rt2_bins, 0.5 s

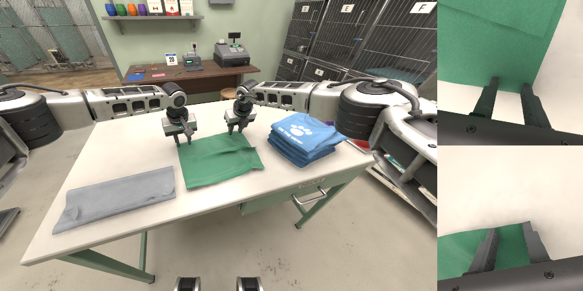R 633 -73 856, 28 9 -95, 32 -95 0, 36. L 558 139 855, 14 5 -99, -32 95 0, 33. Base. Head 0 43. Camera 122 0 1243, 73 0 -68, 0 -100 0

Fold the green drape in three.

0 126 134 128 128 128 128 225 130 121 128 128 128 128 225 128 128 128 128 128
